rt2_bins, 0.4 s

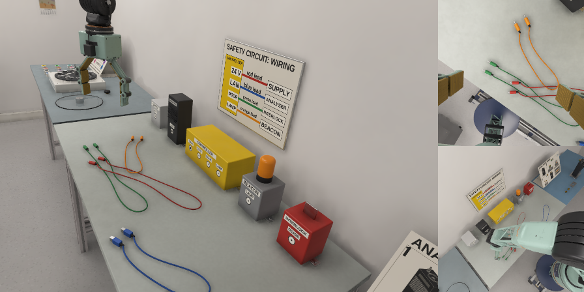R 682 -58 226, 0 0 -100, 0 -100 0, 176. Base. Camera -106 -872 626, 82 34 -46, 43 -90 11

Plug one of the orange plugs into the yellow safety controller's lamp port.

0 128 128 100 128 128 128 0 128 128 128
